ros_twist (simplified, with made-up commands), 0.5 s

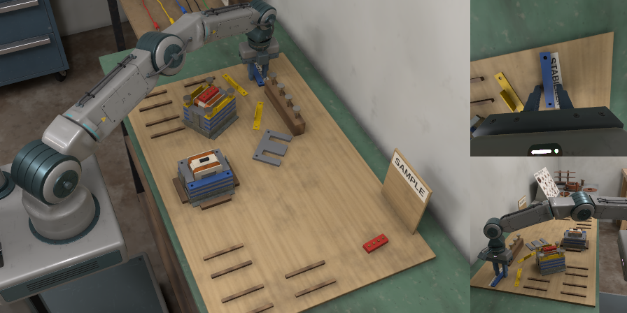R 707 324 25, 1 4 -100, 99 -11 0, 32. Base. Camera 143 -849 1138, 25 61 -76, 92 -39 -1

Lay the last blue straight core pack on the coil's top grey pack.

twist: {linear: {x: -0.001, y: -0.003, z: 0.037}, angular: {x: 0.00, y: 0.00, z: 0.02}}
gripper: {position: 0.000}
cmd_vel: {linear: {x: 0.000, y: 0.000}, angular: {z: 0.000}}
